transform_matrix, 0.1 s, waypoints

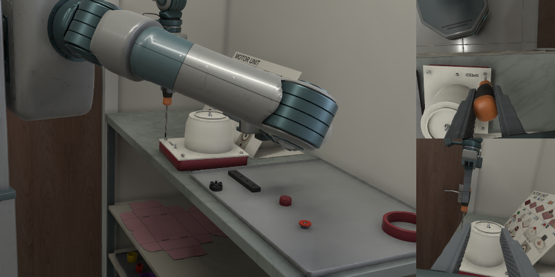R 520 -138 198, 19 98 -5, 98 -19 0, 50. L 496 161 202, 0 0 -100, 8 100 0, 29. Base. Camera -430 -1273 554, 58 76 -28, 81 -59 5
right matrix: 0.010 0.981 0.194 0.520 0.050 -0.194 0.980 -0.138 0.999 0.000 -0.051 0.198; gripper: 0.050
left matrix: -0.997 0.083 -0.001 0.496 0.083 0.997 0.000 0.161 0.001 0.000 -1.000 0.202; gripper: 0.029
base: 0.000 0.000 0.000

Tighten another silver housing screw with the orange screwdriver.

right matrix: 0.012 0.981 0.194 0.520 0.057 -0.195 0.979 -0.138 0.998 -0.001 -0.058 0.198
left matrix: -0.935 -0.355 -0.002 0.495 -0.355 0.935 0.002 0.162 0.002 0.002 -1.000 0.202; gripper: 0.019
